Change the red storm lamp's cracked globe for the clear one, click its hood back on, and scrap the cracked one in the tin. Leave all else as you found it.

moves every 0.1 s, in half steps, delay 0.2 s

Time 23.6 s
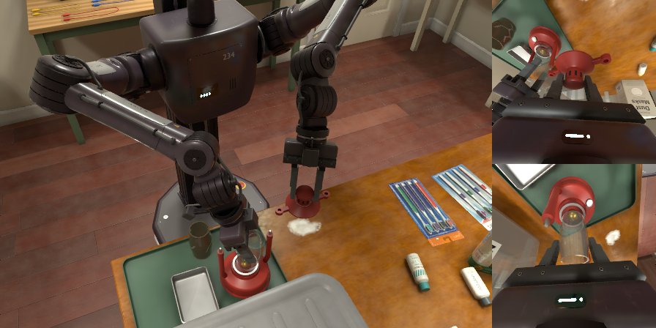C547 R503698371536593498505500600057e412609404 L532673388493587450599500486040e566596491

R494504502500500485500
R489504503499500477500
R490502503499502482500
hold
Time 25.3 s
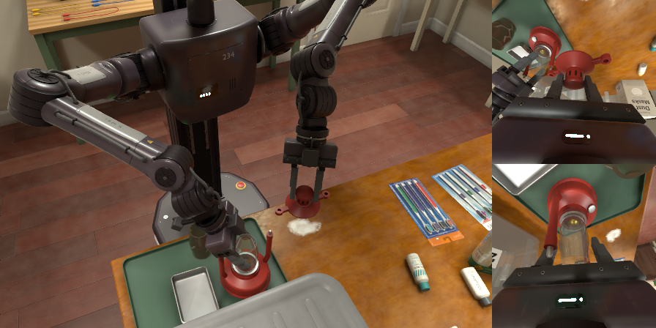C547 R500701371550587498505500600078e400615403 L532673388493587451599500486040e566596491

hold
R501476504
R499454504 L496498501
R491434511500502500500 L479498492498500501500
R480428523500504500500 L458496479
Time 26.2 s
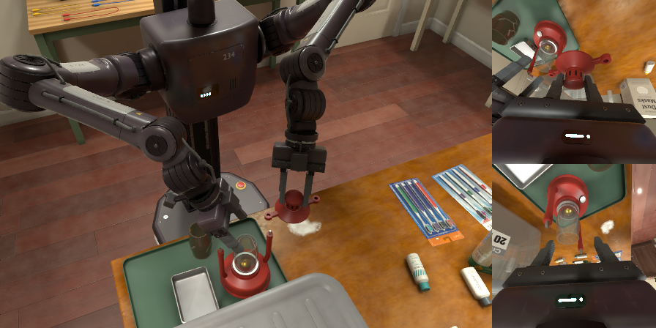C547 R494686378549587494510501599078e387613411 L521673382493586450599500487040e558596482

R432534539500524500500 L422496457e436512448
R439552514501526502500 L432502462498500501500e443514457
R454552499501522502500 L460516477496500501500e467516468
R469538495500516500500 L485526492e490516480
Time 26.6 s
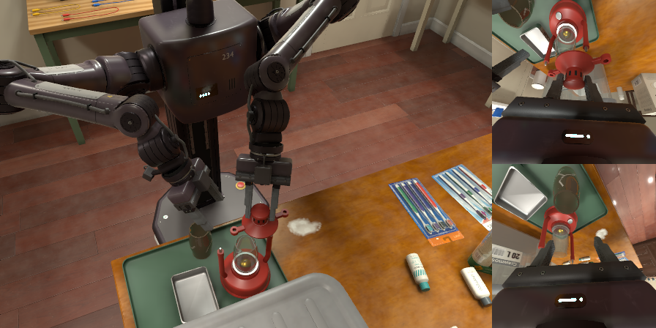C547 R478691389548586485528501596078e372623418 L503672372494585448599499487040e544598471

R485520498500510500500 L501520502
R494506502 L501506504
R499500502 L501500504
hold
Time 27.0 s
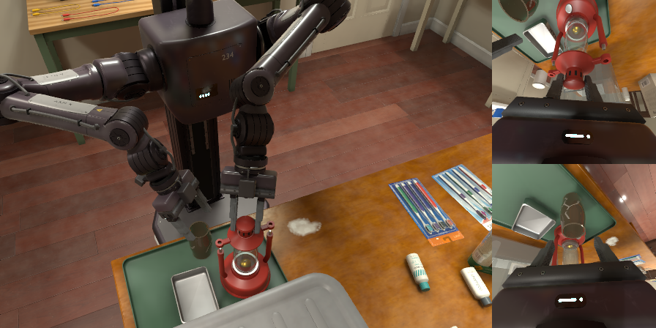C547 R472698388546587481538500592078e368628419 L499677369493585447599500487040e543600469

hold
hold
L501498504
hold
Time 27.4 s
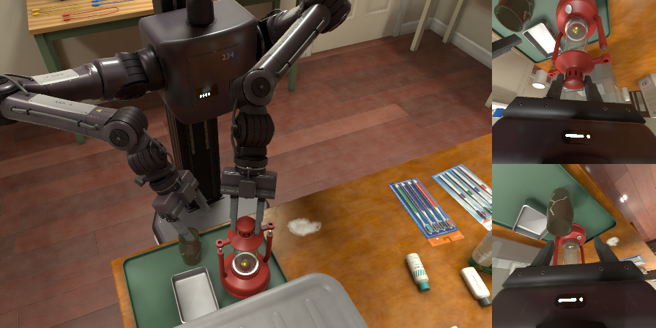C547 R472698387546587481538500592078e368628419 L499677369493585447599500487040e543600469

R499498502 L501500504
R488498495 L501506504
R477498486 L501514504502500499500
R474498483 L499518504
R476500484501502502500 L499518504
R487498491 L501516504
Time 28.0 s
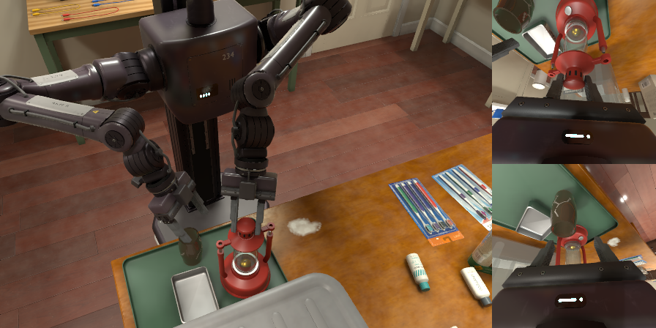C547 R468698385546587481538500592078e365632421 L499679369493585448599500487040e543601468

R496498499500500500500 L503512503
L501508504
hold
R500498500
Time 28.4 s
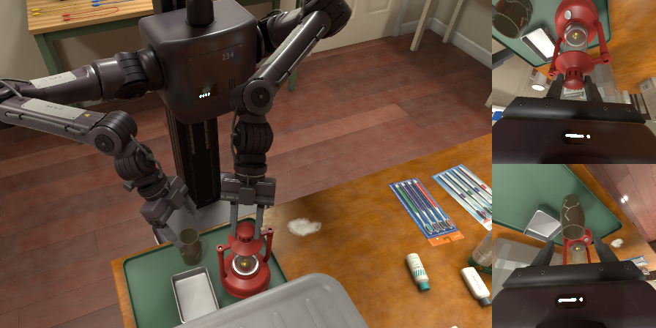C547 R466699383546587481539500592078e364634422 L499683369494585448599500487040e544602467

hold
hold
hold
R501516504 L501504504
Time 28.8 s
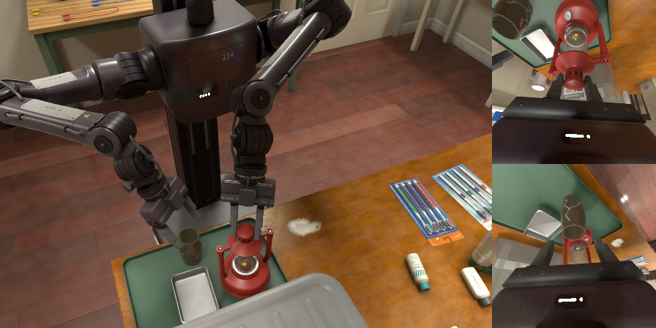C547 R466699383546587481539500592078e364634422 L499683369494585448599499487040e544602467

R501534502 L501512504
R501526502 L501516504
R501510502 L501524504
L501532504502500499500e493512490
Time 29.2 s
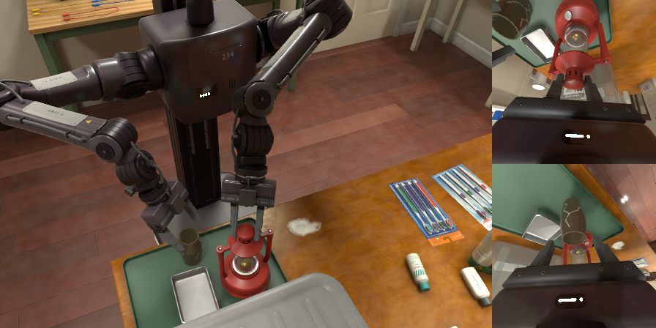C547 R466703383546587481539500592078e365634421 L499684369493585447599500487040e544603466

L501538504
R501500498
hold
hold
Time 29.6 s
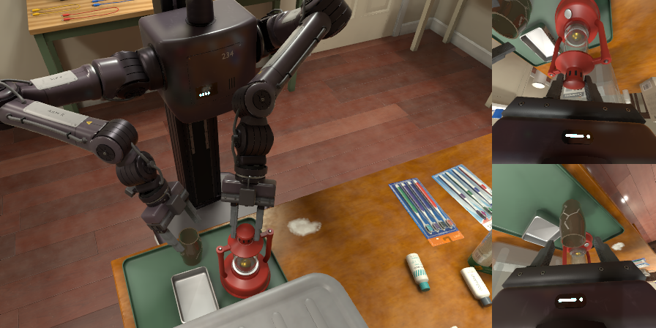C547 R466704383546587481539500592078e365634421 L499684369493584446599500487040e544603466

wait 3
R501500498
R503500495
hold
hold
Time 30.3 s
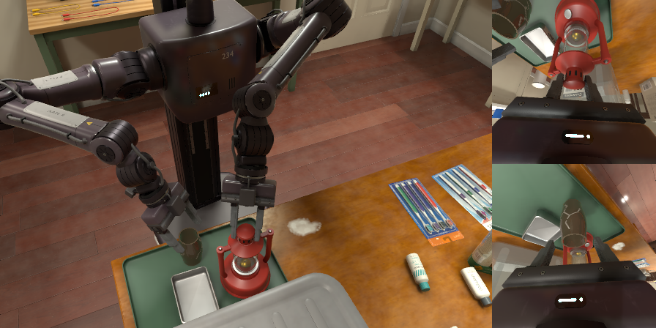C547 R466704383546587481539500592078e365634421 L499684369493584446599500487040e544603466

R500500500
hold
L501526504
L501516504
L501504504
L499496504
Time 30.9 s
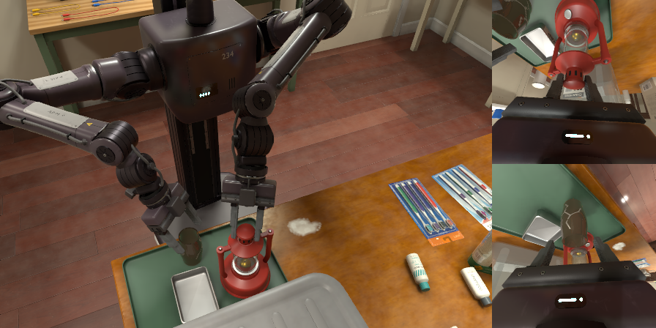C547 R466704382546587481539500592078e365634421 L499684369493584446599500487040e544603466

L499494504
hold
hold
hold
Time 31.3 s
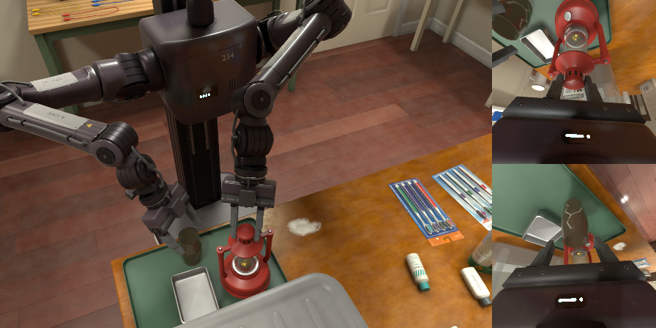C547 R466704382546587481539500592078e365634421 L499684369493585448599500487040e544603467

hold
L501498504500500500526
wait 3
L501500504
hold
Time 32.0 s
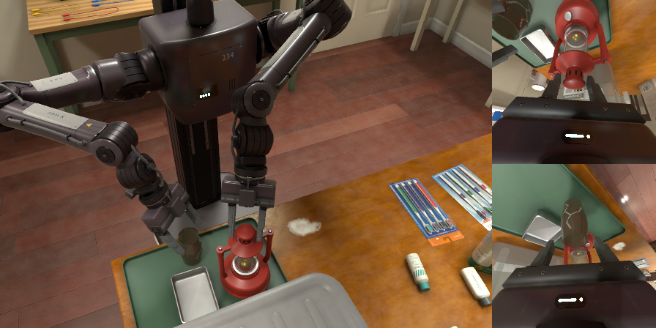C547 R466704382546587481539500592078e365634421 L499684369493585448599500487065e544603467

L501498504500500500534
L502484512
L503466524
L507450536e511470530
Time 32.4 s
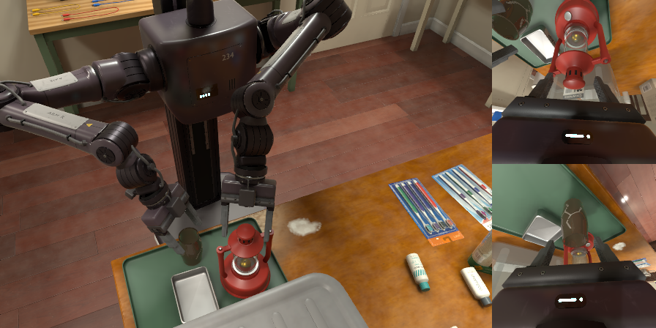C547 R466704382546587481539500592078e365634421 L499683370493585448599500487095e544602467

L512440547e517464541
L526440557e530466550
L538448564e540472557
L544456564e543480560
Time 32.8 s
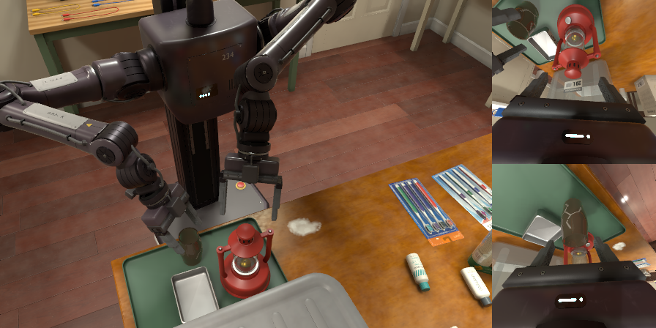C547 R466704382546587481539500592078e365634421 L502671380494585448599500487100e549594477

L543464560e540486557
L536472550e533490547
L526478538e523494535
L515488521
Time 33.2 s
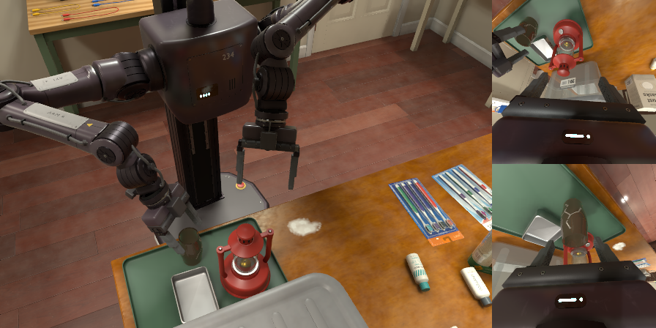C547 R466704382546587481539500592078e365634421 L511662392493585448599500487100e559590490

hold
L501500502
hold
R501502504
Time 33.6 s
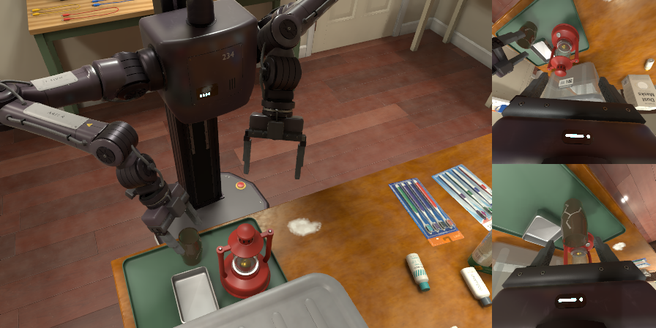C547 R466704382546587481539500592078e365634421 L513661394493585448599500487100e560590493

R502522506
R500542506
R499542504
R499530502
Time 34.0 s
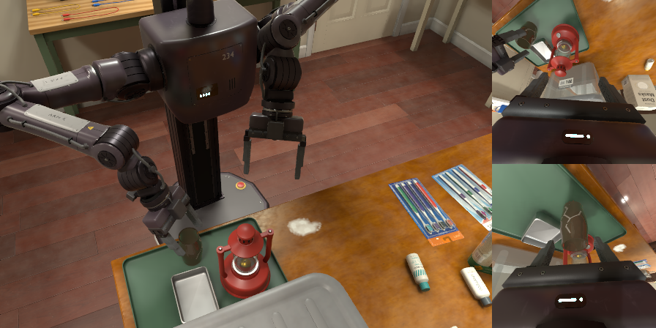C547 R466709383546587481539500592078e365635421 L513661394493585448599500487100e560590493

R501514502
hold
hold
R501498502500500500475
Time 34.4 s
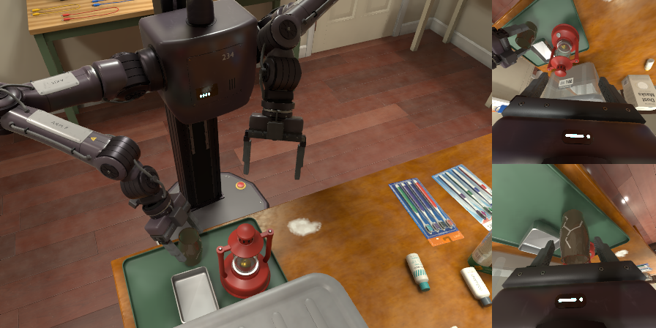C547 R466714383546587481539500592078e366635420 L513661394493585448599500487100e560590493

hold
hold
hold
hold
hold
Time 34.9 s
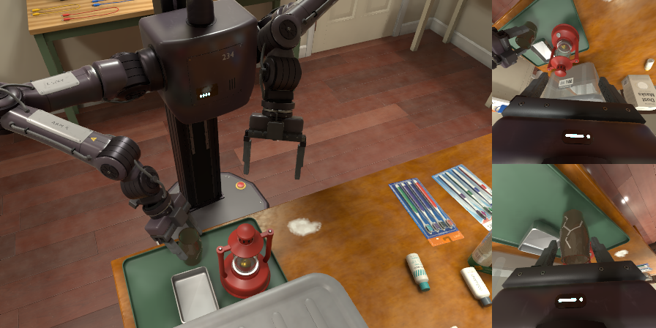C547 R466714383546587481539500592057e366635420 L513661394493585448599500487100e560590493

hold
R499498504500500500495
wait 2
R501498502
R501494502
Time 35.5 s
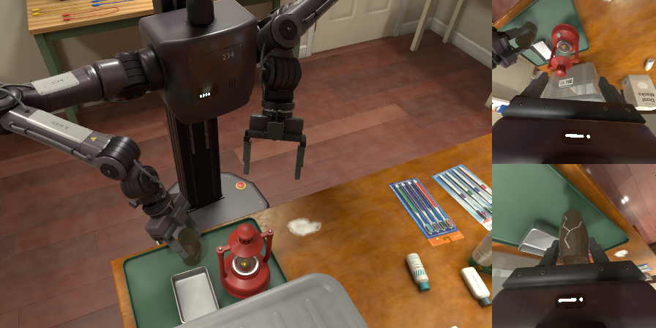C547 R466714383546587481539500592057e366635420 L513661394493585448599500487100e560590493

R501478502
R502460499
R503446491
R507442475
R513462446e527466479
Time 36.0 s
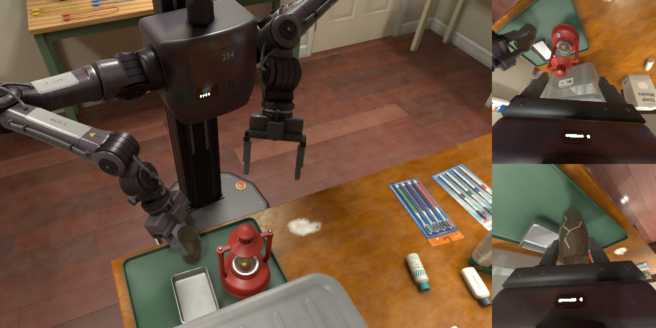C547 R466708382546587481539500592057e366633421 L513661394493585448599500487100e560590493

R518486421
R518500415
R518500421498500499500
R515498439
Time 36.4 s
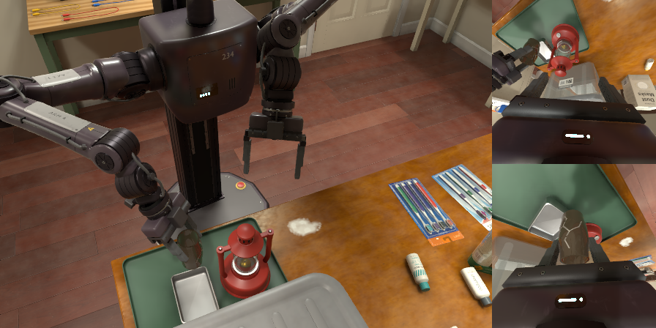C547 R469702368546587482538499592057e374625415 L513661394493585448599500487100e560590492

R510498457
R504498478
R502496493
hold
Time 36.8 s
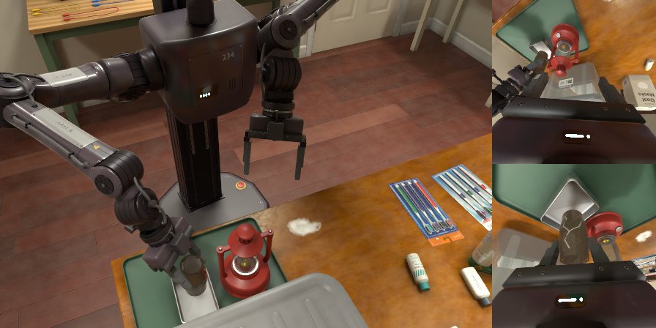C547 R472702356546587481538500592057e380622411 L513661394493585448599500487100e560590493

R501498502
hold
hold
hold
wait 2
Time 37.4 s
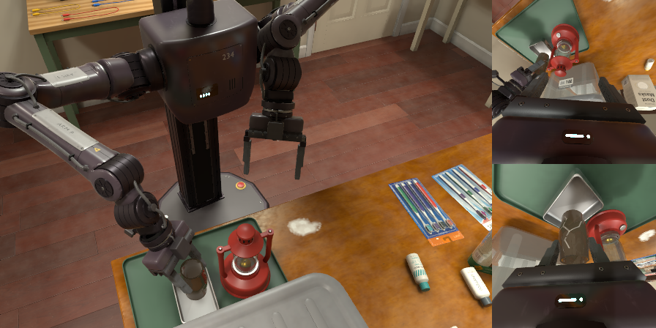C547 R472702355546587481538500592057e380622411 L513661394493585448599500487100e560590493

R500496506
hold
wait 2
R497514503
R493530504
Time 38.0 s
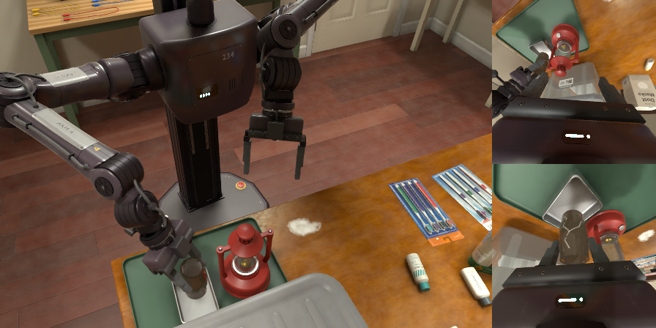C547 R472702355546587481538500592057e380622411 L513661394493585448599500487100e560590493

R493536504
R492534502
R496528501
R499520502501500502521
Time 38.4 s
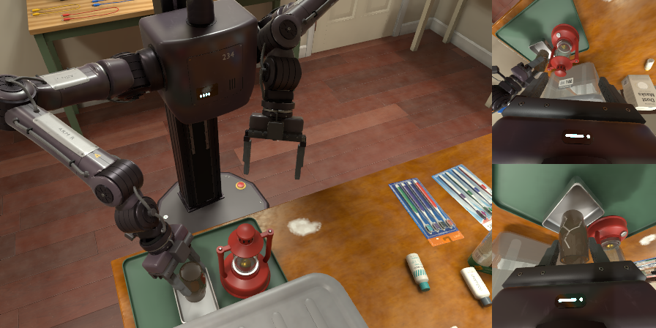C547 R471709356546587481538500592057e380624410 L513661394493585448599500487100e560590493

R501510504
R501502504
hold
hold
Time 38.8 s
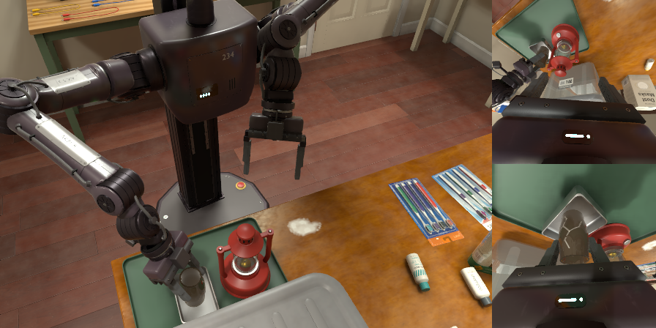C547 R470713355545587481538500592061e381625409 L513661394493585448599500487100e560590493

hold
hold
hold
R501478502
R499456502500500500522
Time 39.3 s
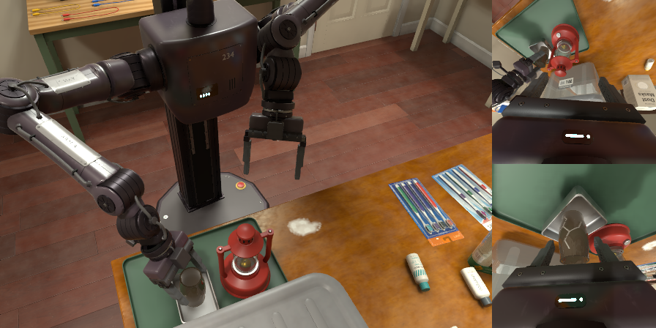C547 R470713356545587481538500592078e381625409 L513661394493585448599500487100e560590493

R499434502
R493422504
R475418507
R458422513
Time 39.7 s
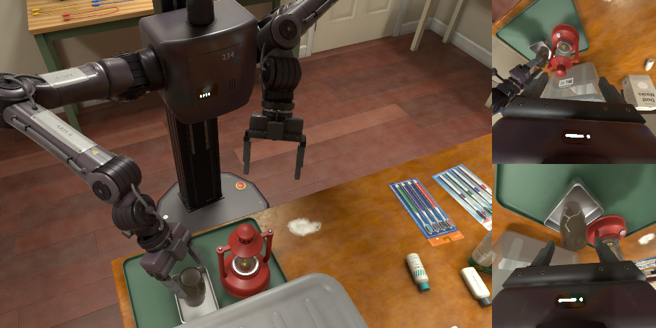C547 R469700356546587481538500592085e378622412 L513661394493585448599500487100e560590493

R446430516e457516532
R442442515500500500500e460530527
R450456513e471522521
R464468511
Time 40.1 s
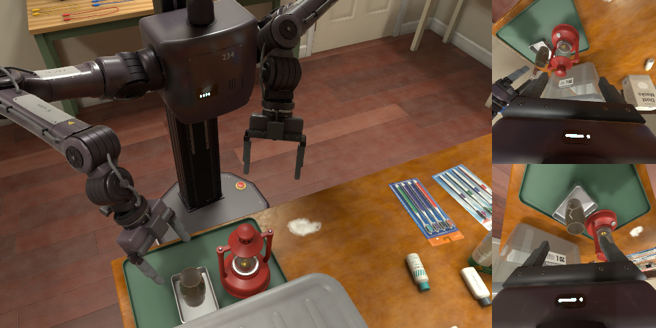C547 R458685358546587481539500592100e369626420 L513661394493585448599500487100e560590493

R481482508
R493494504
hold
R501498502
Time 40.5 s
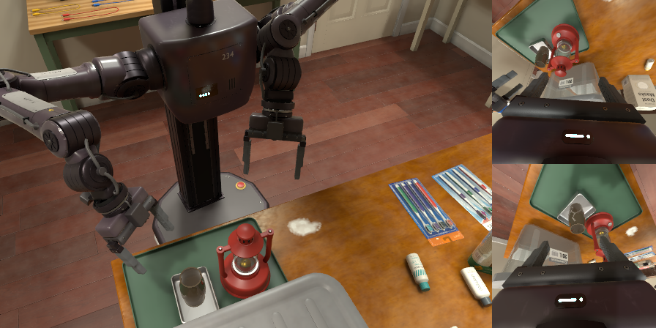C547 R453680360546587481538500592100e366628422 L513661394493585448599500487100e560590493

hold
hold
hold
hold
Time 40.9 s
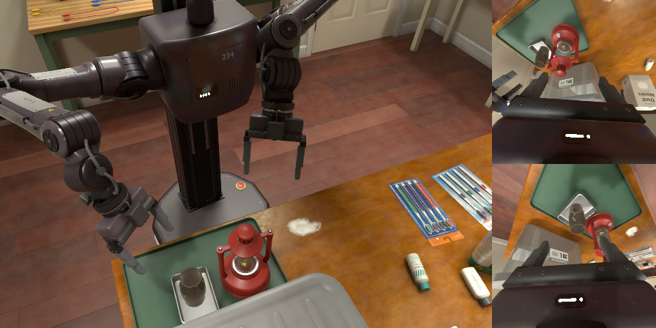C547 R453680359546587481538500592100e366628422 L513661394493585448599500487100e560590493

hold
hold
hold
hold
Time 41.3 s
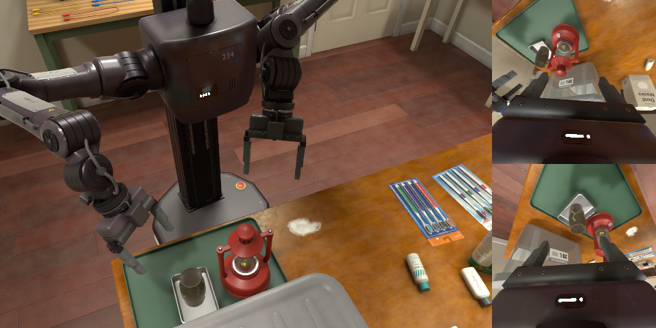C547 R453680359546587481538500592100e366628422 L513661394493585448599500487100e560590493

done
